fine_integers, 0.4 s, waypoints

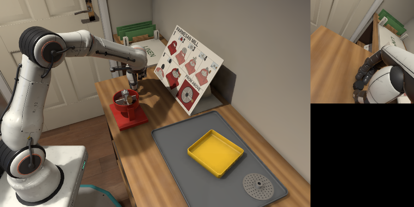R 363 557 22, 0 -1 -100, -20 98 0, 24, tips 21 41 177, 34 87 178, 8 86 178, -15 61 79, -31 59 72. Camera 528 -448 786, -4 75 -66, 100 2 -4
36287,55694,2177,3141,-31221,77,2413,2082,4130,17662,3368,8702,17797,839,8644,17801,-1469,6090,7928,-3119,5947,7196

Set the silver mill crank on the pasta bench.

36283,55693,2145,3140,-31216,77,3615,2071,3721,17664,3373,9475,17794,841,9418,17808,-1369,5590,8428,-3019,5547,7596
